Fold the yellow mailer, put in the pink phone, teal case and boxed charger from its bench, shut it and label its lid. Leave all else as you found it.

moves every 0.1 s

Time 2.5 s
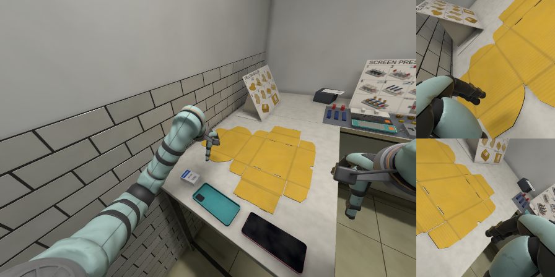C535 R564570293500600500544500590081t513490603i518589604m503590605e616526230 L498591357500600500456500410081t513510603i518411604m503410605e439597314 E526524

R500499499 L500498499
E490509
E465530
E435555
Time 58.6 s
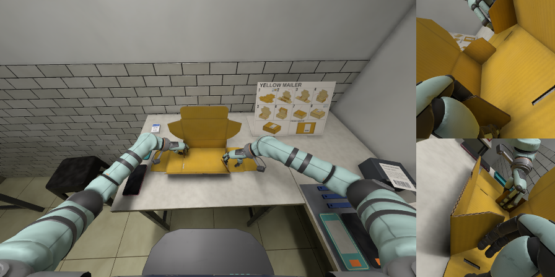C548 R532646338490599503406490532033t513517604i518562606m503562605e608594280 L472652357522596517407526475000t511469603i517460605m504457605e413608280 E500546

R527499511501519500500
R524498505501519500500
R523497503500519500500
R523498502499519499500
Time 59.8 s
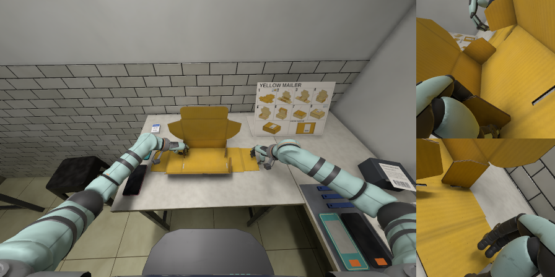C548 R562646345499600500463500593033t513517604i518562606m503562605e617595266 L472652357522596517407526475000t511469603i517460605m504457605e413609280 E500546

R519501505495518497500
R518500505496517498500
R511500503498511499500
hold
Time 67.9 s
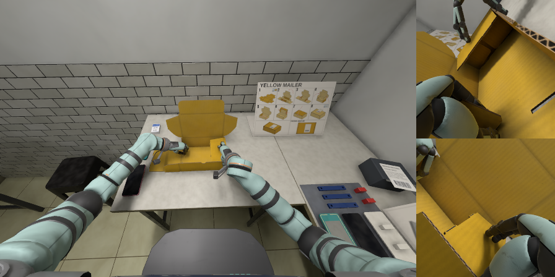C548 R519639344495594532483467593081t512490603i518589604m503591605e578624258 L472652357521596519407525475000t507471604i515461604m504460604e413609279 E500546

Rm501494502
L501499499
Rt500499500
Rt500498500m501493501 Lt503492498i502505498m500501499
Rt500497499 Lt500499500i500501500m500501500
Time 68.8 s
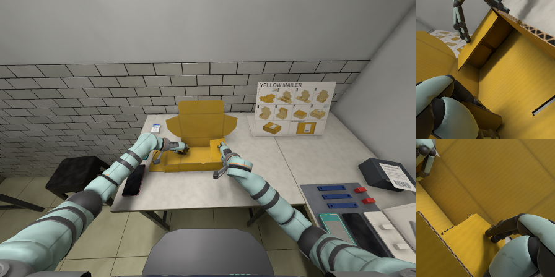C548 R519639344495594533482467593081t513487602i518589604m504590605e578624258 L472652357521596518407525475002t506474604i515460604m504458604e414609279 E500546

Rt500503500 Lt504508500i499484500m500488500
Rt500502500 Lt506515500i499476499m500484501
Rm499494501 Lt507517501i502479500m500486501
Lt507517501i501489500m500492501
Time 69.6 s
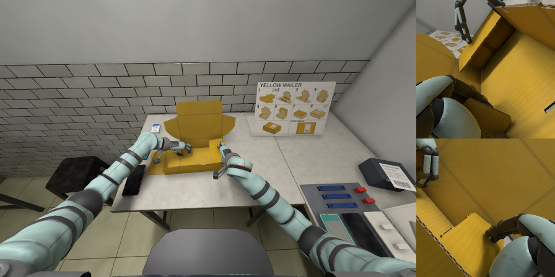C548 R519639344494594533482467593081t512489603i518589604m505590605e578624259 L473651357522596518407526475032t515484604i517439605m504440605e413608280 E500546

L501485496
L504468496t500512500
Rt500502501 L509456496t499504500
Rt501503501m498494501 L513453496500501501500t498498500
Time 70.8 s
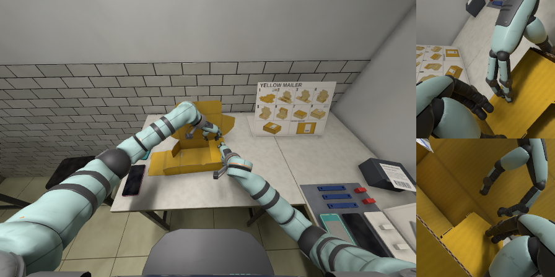C548 R519639344494594533482467593081t513491604i518589604m503590605e578624258 L510627361498599514400499491031t513483604i517439605m504439605e437588303 E500546

Rt500502500 L538502506500505509500
L519511502
Rt500501500m499493501 L504515500
L498513499
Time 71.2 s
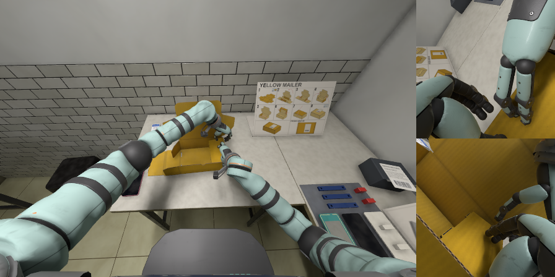C548 R519639344494594533482467593081t513492604i518589604m503590605e578624258 L519631363490599513401490496031t513483604i517439605m504439605e451584305 E500546

L497509499500500500500
Rm500493501 L497506499
Rt500501500 L497504499
L495505499
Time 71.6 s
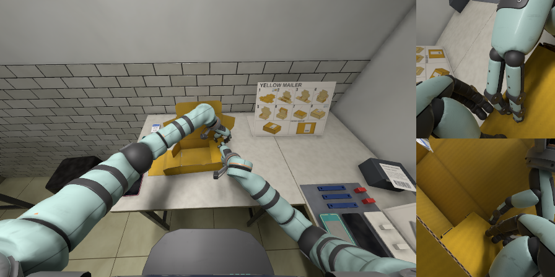C548 R519639344494594533482467593081t513491603i518589604m503590605e578624259 L519634363491599514400491496031t513483604i517439605m504439605e451585305 E500546

L495506500i501500500
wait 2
Rt500502500m499492501
Li501501501
hold
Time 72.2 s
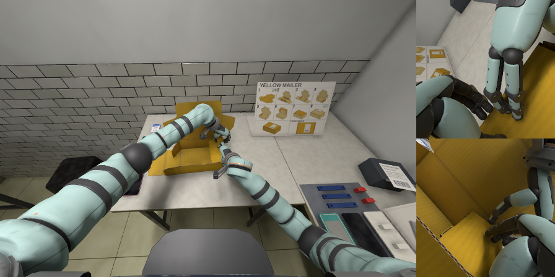C548 R519639344494594533482467593081t513492603i518589604m504590605e578624259 L518634363491599514400492496030t513482604i517439605m504439605e451586305 E500546

Rt500503500
Rm499491502
Li501500501
Rm498491502
Rt499503501
hold
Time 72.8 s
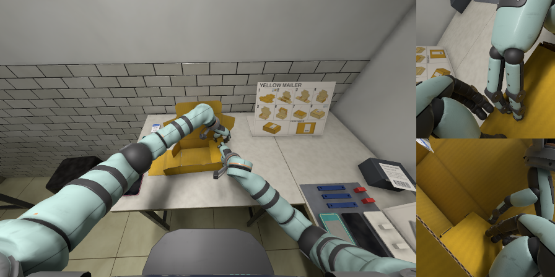C548 R519639344494594533482467593081t513492603i518589604m504590605e578624259 L519634363492599514400492496030t513482604i518439605m504439605e451585305 E500546

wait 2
Rm499491501 Li502500501
hold
Rt500503500m498490501
hold
Li501500500
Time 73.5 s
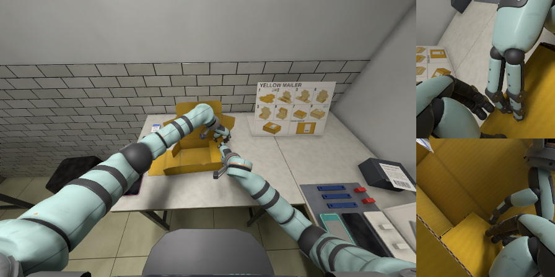C548 R519639344494594533482467593081t513493603i518589604m503590605e578624259 L519634363492599514400492496030t513482604i518440606m504439605e451585305 E500546

hold
hold
Rm499491501
hold
hold
hold
hold
hold
Rt500502501 Li500500501
hold
hold
Li501500500
Li501500500
hold
Rt501502500
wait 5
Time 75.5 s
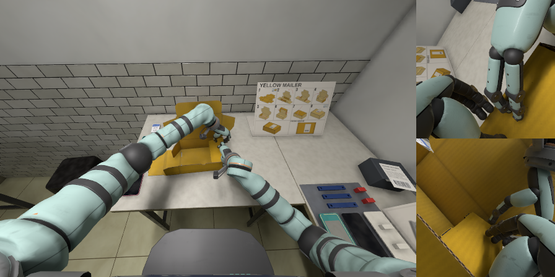C548 R519639344494594533482467593081t514493603i518589604m503589605e578624259 L518634363492599514400492496031t513482604i518439605m504439605e451585305 E500546

Li501500500
hold
Rt500502500
hold
hold
Rm499492501
hold
hold
hold
Li501501501
hold
Rm498492501
hold
Rt499501501
hold
hold
Rt500502500
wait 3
Rm499493502
hold
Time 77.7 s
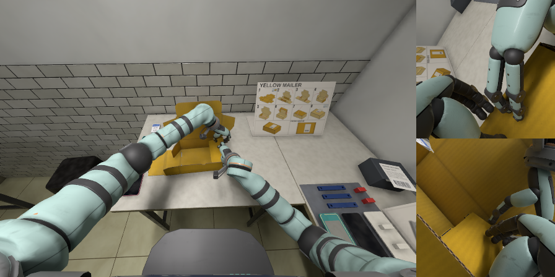C548 R519639344494594533482467593081t513493603i518589604m503589605e578624259 L519634363492599514400492496030t513482604i518439605m504439605e451585305 E500546

hold
Rm499493501
hold
Li500500501
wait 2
Li501500500
L497506500
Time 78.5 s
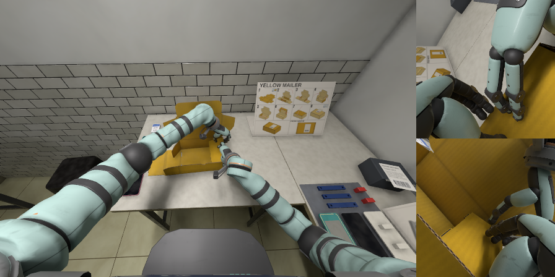C548 R519639344494594533482467593081t513493603i518589604m503589606e578624259 L519634363492599514400492496030t513482604i517439606m504439605e451585305 E500546

L498500499500497502500
L498492498500495502500
L497491498500496501500
L496494498
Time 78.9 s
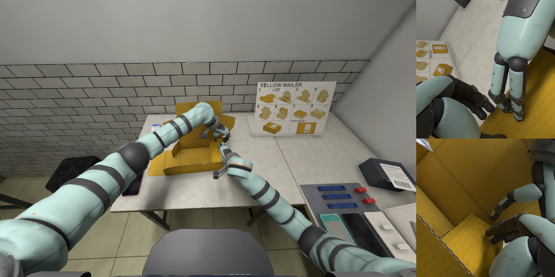C548 R519639344494594533482467593081t513493603i518589604m503589605e578624258 L517632362490599513401491491030t513482604i518439606m504439605e449585305 E500546

Rm499495500 L497501498
L499506499i499500500
L499506499
L499505499
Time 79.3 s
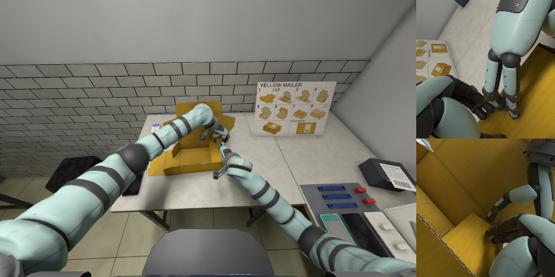C548 R519639344494594532482467593081t513493603i518589604m503589605e578624258 L517633362490599513401491491030t513482604i518440605m504439605e448586304 E500546

Rm500495501 L498506499
L497507499
L497507500i501498500
L497507500
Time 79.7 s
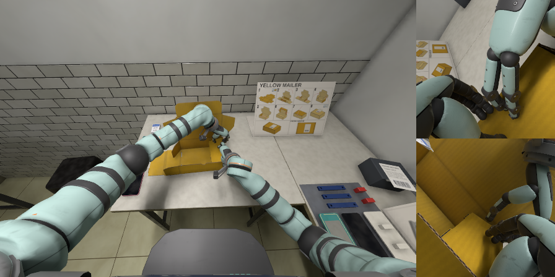C548 R519640344494594532482467593081t513494603i518589604m503589605e578624259 L517634362491599513401492491030t513482604i517441604m504439605e448587305 E500546

Rm500495502
Li501498501
hold
Li501497501
Rm499496501
Li502497502
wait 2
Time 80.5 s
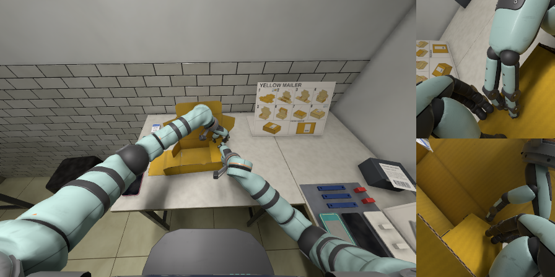C548 R519639344494594533482467593081t513494603i518589604m503589606e578624259 L517634363491599513401492490030t513482604i518440605m504439605e448587305 E500546

hold
Rm500497500 Li501496501
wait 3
Li501495501
hold
hold
Rm500497501
Li502495501
Rt500501500m500498501
Rt500501501i500499501m500497501
R501494497t499506502i500492501m500494500
R501481492498499500500i500492501m500495500 L498508499i501495502
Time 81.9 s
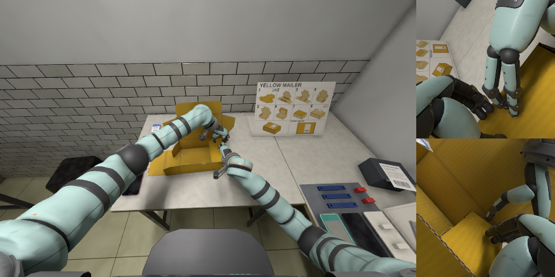C548 R519638344494595532482467593079t513495604i518586605m504587606e578624259 L517634363491599513401492490030t513482604i518440605m504439605e448587305 E500546

R502478492497493499500t500503501i500496500m500496500 L498508499i501494502
R503485497494485498500i500502499m500495500 L498508499
R504491502492479496500t500499500i500504498
R504494505491475495500i500504498m500495500 L499509500
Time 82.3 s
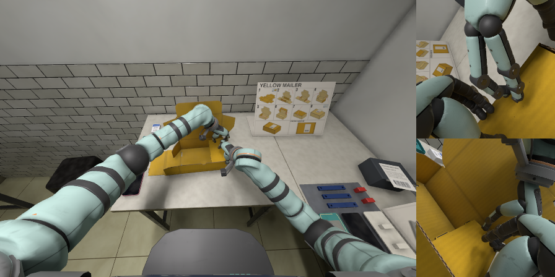C548 R520632342493597524463475589069t513498605i518579607m504581605e584620265 L517634363491599513401492490030t513482604i518441606m504439605e448587305 E500546

R503495506491472495500t500499500i500504498m500495500 Li501493501
R503496506491471495500i500504498m500495500 Li501492501
R502497506493471496500i500508498m500495500 Li501491501
R501498506495473497500t500499500m500495500 Li501490501
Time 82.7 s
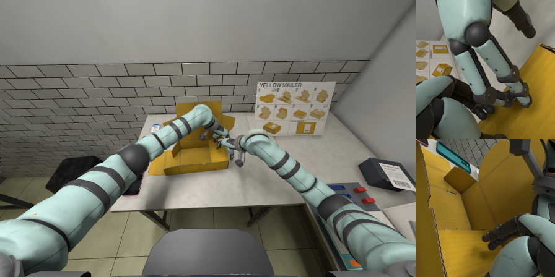C548 R521631343494599509427489567068t513497605i518581607m504575605e594608278 L517634363491599513401492491029t513482604i518442605m504439605e448587305 E500546

R501499505496474497500m500495500
R501500505497474497500m500495500 Li501490501
R500500505498473497500t500499500m500495500 Li501489501
R499501505499474498500m500495500
